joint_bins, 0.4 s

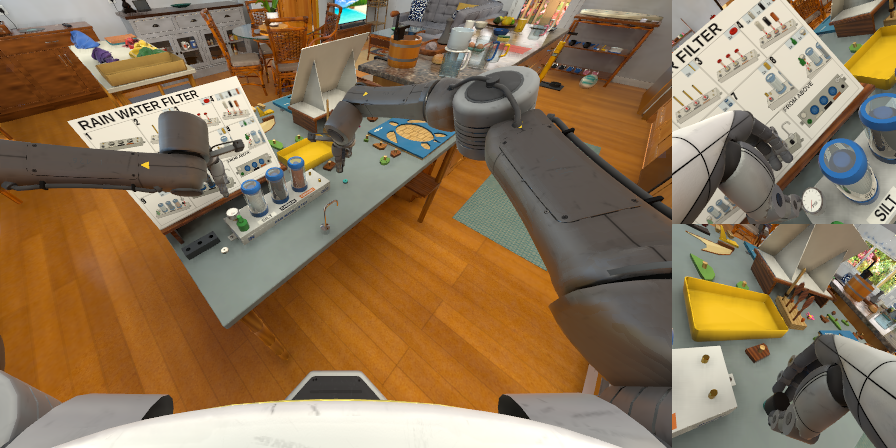R joints 94 24 -100 51 -102 52 -117, 806 -14 109, 0 -1 -100, 99 -10 0, 18, tips 15 32 134, 25 66 135, 7 66 135, -11 44 62. L joints 81 76 -92 127 49 -78 109, 620 318 172, 0 0 -100, -87 -50 0, 39, tips 14 -23 134, 26 -78 135, 6 -78 135, -11 -44 71. Torso joints 719. Base. Head 0 50. Camera 134 2 593, 64 0 -77, 0 -100 0

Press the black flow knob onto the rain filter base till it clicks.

123 98 134 97 131 123 109 7 128 130 127 128 127 128 127 127 127 128 129 127 128 127 128 128 128 127 128 95 128 128 128 128 128 128 128 128 128 128 128 128 128 128 128 128 128 128
